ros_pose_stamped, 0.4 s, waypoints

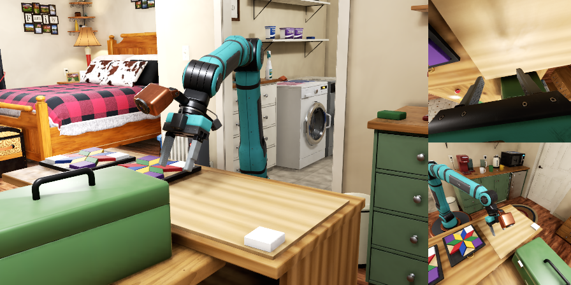R 755 401 977, 48 10 -87, -21 98 0, 71. Camera 1342 1218 1250, -64 -74 -22, -75 66 -2
pose: {position: {x: 0.7551, y: 0.4011, z: 0.9770}, orientation: {x: -0.101, y: 0.962, z: 0.025, w: 0.254}}
gripper: {position: 0.0708}

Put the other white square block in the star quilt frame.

pose: {position: {x: 0.7752, y: 0.5574, z: 0.9751}, orientation: {x: -0.101, y: 0.961, z: 0.028, w: 0.255}}
